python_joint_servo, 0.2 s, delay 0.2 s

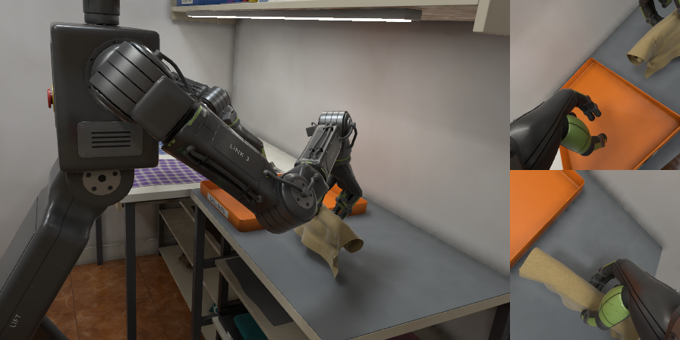R joints 49 13 -43 83 32 -103 40, 518 -88 908, -41 -2 -91, 91 -2 -41, 37, tips 15 13 125, 24 65 126, 6 66 126, -10 43 56, -22 42 51. L joints 68 62 -86 128 38 -66 66, 432 200 931, 0 1 -100, -99 16 0, 30, tips 15 -24 124, 24 -69 125, 7 -69 125, -10 -40 66, -21 -39 59. Torso joints 471. Base. Camera -67 -891 1318, 41 86 -30, 91 -41 7
right.servo_j([0.859, 0.228, -0.755, 1.445, 0.556, -1.792, 0.698])
right.gripper.move(0.037)
right.move_thumb(0.015, 0.013, 0.125)
right.move_index(0.024, 0.065, 0.126)
right.move_middle(0.006, 0.066, 0.126)
right.move_ring(-0.010, 0.043, 0.056)
right.move_little(-0.022, 0.042, 0.051)
left.servo_j([1.180, 1.075, -1.510, 2.225, 0.662, -1.151, 1.155])
left.gripper.move(0.030)
left.move_thumb(0.015, -0.024, 0.124)
left.move_index(0.024, -0.069, 0.125)
left.move_middle(0.007, -0.069, 0.125)
left.move_ring(-0.010, -0.040, 0.066)
left.move_little(-0.021, -0.039, 0.059)
torso.move(0.471)
base.move(0.000, 0.000, 0.000)

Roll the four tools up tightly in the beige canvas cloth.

right.servo_j([0.876, 0.232, -0.768, 1.432, 0.576, -1.789, 0.704])
right.gripper.move(0.022)
right.move_thumb(0.016, 0.027, 0.123)
right.move_index(0.023, 0.058, 0.124)
right.move_middle(0.006, 0.059, 0.123)
right.move_little(-0.021, 0.041, 0.051)
left.servo_j([1.179, 1.076, -1.510, 2.225, 0.661, -1.150, 1.155])
left.move_thumb(0.015, -0.023, 0.124)
left.move_index(0.024, -0.070, 0.125)
